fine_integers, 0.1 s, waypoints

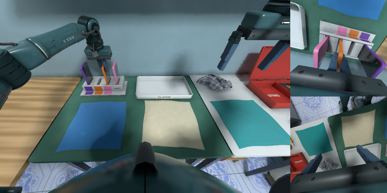R 390 -281 289, 0 0 -100, 0 100 0, 110. L 633 222 134, 14 0 -99, -3 100 0, 10. Base. Head 0 45. Camera 111 0 440, 71 0 -71, 0 -100 0
38983,-28089,28869,2,-31415,-9,11000,63257,22205,13418,-403,30048,28,1016,0,0,0,-2,7844

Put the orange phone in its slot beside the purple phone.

38969,-28094,28879,3,-31416,-8,11000,63172,22113,16788,-267,30126,-38,13,74,-22,-6,-99,7728
